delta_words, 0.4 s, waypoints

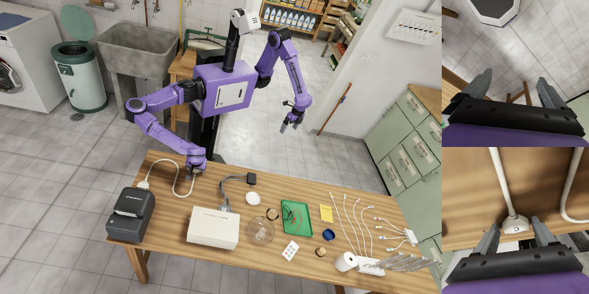R 18 930 707, 5 94 34, -99 0 14, 68. L 537 824 986, 0 100 0, 87 0 50, 94. Base. Camera 1790, 11 72 68, 99 -16 0

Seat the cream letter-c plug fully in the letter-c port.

R down 3 tipaway 0 close 40 L right 0 B500500500
